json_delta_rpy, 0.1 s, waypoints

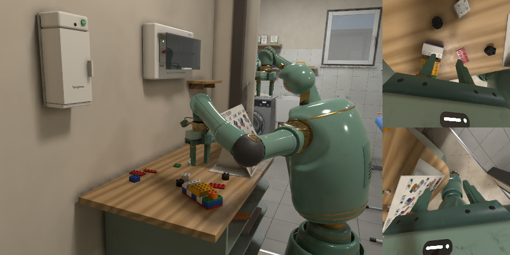R 431 -274 1142, -1 0 -100, -49 -87 0, 77. L 415 421 931, 1 0 -100, -37 -93 0, 50. Base. Camera -141 1329 1276, 54 -82 -20, -83 -55 2

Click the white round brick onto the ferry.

{"right": {"position": {"x": -0.7, "y": 1.6, "z": 0.7}, "rotation": {"roll": 0.3, "pitch": 0.1, "yaw": 0.0}}, "left": {"position": {"x": -0.5, "y": 1.4, "z": -0.4}, "rotation": {"roll": 0.3, "pitch": -0.2, "yaw": 0.2}}, "base": {"forward": 4.8, "left": -11.8, "turn_left": -0.2}}
